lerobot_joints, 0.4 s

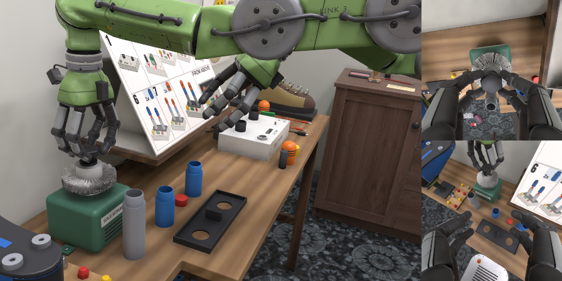R joints -43 -35 82 66 143 89 -100, 475 114 257, 56 29 -78, 45 -89 -1, 69, tips 18 -43 147, 18 42 147, -18 43 146, -18 -43 147. L joints 3 43 24 29 140 118 -145, 672 232 181, 0 0 -100, -20 -98 0, 26, tips 19 21 145, 18 -21 146, -18 -20 146, -18 20 146. Torso joints 767. Base. Camera 239 798 492, 30 -88 -38, -93 -35 7
{"right_j1.pos": -43.5, "right_j2.pos": -34.8, "right_j3.pos": 82.1, "right_j4.pos": 65.6, "right_j5.pos": 142.9, "right_j6.pos": 89.5, "right_j7.pos": -100.2, "right_grip.pos": 55, "right_thumb_x.pos": 18.4, "right_thumb_y.pos": -42.9, "right_thumb_z.pos": 146.6, "right_index_x.pos": 18.4, "right_index_y.pos": 42.5, "right_index_z.pos": 146.6, "right_middle_x.pos": -18.4, "right_middle_y.pos": 42.5, "right_middle_z.pos": 146.4, "right_ring_x.pos": -18.4, "right_ring_y.pos": -43.0, "right_ring_z.pos": 146.7, "left_j1.pos": 3.2, "left_j2.pos": 42.9, "left_j3.pos": 24.4, "left_j4.pos": 28.6, "left_j5.pos": 140.0, "left_j6.pos": 118.0, "left_j7.pos": -144.7, "left_grip.pos": 20, "left_thumb_x.pos": 19.2, "left_thumb_y.pos": 20.8, "left_thumb_z.pos": 145.5, "left_index_x.pos": 18.4, "left_index_y.pos": -21.0, "left_index_z.pos": 146.0, "left_middle_x.pos": -18.4, "left_middle_y.pos": -19.5, "left_middle_z.pos": 145.6, "left_ring_x.pos": -18.4, "left_ring_y.pos": 19.8, "left_ring_z.pos": 145.8, "t1.pos": 767.2, "forward.pos": 0.0, "left.pos": 0.0, "turn_left.pos": 0.0}

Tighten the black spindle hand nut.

{"right_j1.pos": -43.5, "right_j2.pos": -34.8, "right_j3.pos": 82.1, "right_j4.pos": 65.6, "right_j5.pos": 142.9, "right_j6.pos": 89.5, "right_j7.pos": -100.2, "right_grip.pos": 55, "right_thumb_x.pos": 18.4, "right_thumb_y.pos": -42.3, "right_thumb_z.pos": 146.6, "right_index_x.pos": 18.4, "right_index_y.pos": 42.5, "right_index_z.pos": 146.5, "right_middle_x.pos": -18.4, "right_middle_y.pos": 42.4, "right_middle_z.pos": 146.5, "right_ring_x.pos": -18.4, "right_ring_y.pos": -42.6, "right_ring_z.pos": 146.7, "left_j1.pos": 3.3, "left_j2.pos": 44.6, "left_j3.pos": 18.3, "left_j4.pos": 34.7, "left_j5.pos": 138.5, "left_j6.pos": 121.0, "left_j7.pos": -93.0, "left_grip.pos": 27, "left_thumb_x.pos": 18.0, "left_thumb_y.pos": 25.3, "left_thumb_z.pos": 146.5, "left_index_x.pos": 18.4, "left_index_y.pos": -25.8, "left_index_z.pos": 146.5, "left_middle_x.pos": -18.4, "left_middle_y.pos": -25.5, "left_middle_z.pos": 146.7, "left_ring_x.pos": -18.4, "left_ring_y.pos": 26.0, "left_ring_z.pos": 146.3, "t1.pos": 767.2, "forward.pos": 0.0, "left.pos": 0.1, "turn_left.pos": 0.0}
